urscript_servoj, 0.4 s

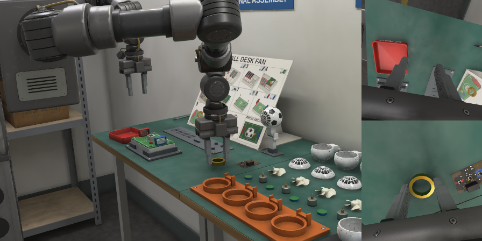R joints 96 27 -123 105 -60 -2 -98, 492 -222 26, 0 0 -100, 99 -12 0, 41. L joints 112 43 -117 131 -71 5 94, 411 280 152, 0 0 -100, 99 14 0, 46. Torso joints 726. Base. Camera -32 -1339 469, 34 91 -25, 93 -37 -6
servoj([1.6767, 0.4744, -2.1427, 1.8302, -1.0392, -0.0376, -1.7058]) # right
rq_move(161) # right
servoj([1.9556, 0.7468, -2.0337, 2.2917, -1.2388, 0.0847, 1.6388]) # left
rq_move(148) # left
set_torso([0.726])
set_base([0.000, 0.000, 0.0000])

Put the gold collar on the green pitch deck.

servoj([1.7820, 0.4125, -2.0595, 1.9665, -1.1250, 0.0264, -1.4543]) # right
rq_move(169) # right
servoj([1.9501, 0.7492, -2.0362, 2.2892, -1.2367, 0.0785, 1.6338]) # left
set_torso([0.728])
set_base([0.000, 0.000, 0.0002])
